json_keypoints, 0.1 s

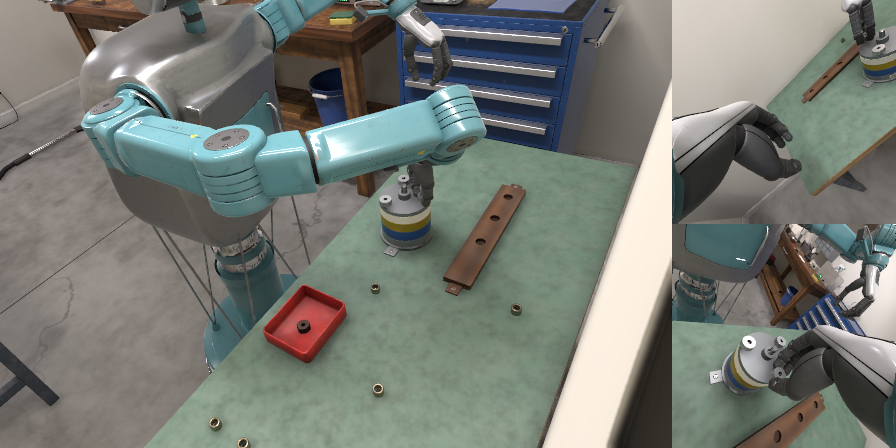R 552 -89 107, 0 0 -100, -47 88 0, 14, tips 16 33 124, 24 61 125, 6 62 125. L 470 230 170, 0 0 -100, -97 25 0, 30, tips 15 -24 125, 23 -70 126, 6 -69 125. Base. Camera 722 -700 606, -38 66 -65, 91 39 -14
{"right": {"points": [551.3, -89.0, 227.0, 559.7, -103.9, 107.0, 543.5, -73.7, 107.0], "thumb": [16.0, 32.6, 124.1], "index": [24.3, 61.5, 125.2], "middle": [5.7, 62.2, 124.5]}, "left": {"points": [470.4, 230.6, 289.7, 446.0, 236.6, 169.7, 494.3, 224.3, 169.6], "thumb": [14.7, -24.4, 124.6], "index": [23.4, -69.5, 125.5], "middle": [6.2, -69.1, 125.2]}, "base": [0.0, 0.0, 0.000]}

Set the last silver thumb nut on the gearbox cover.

{"right": {"points": [550.9, -89.8, 227.0, 553.9, -99.4, 107.0, 548.4, -80.1, 107.1], "thumb": [17.1, 44.6, 120.3], "index": [23.0, 54.8, 123.2], "middle": [6.3, 56.9, 123.1]}, "left": {"points": [470.6, 230.6, 289.5, 445.9, 236.6, 169.6, 494.7, 224.2, 169.5], "thumb": [14.9, -24.5, 124.7], "index": [23.4, -69.6, 125.5], "middle": [6.1, -69.6, 125.2]}, "base": [-0.1, -0.2, 0.000]}
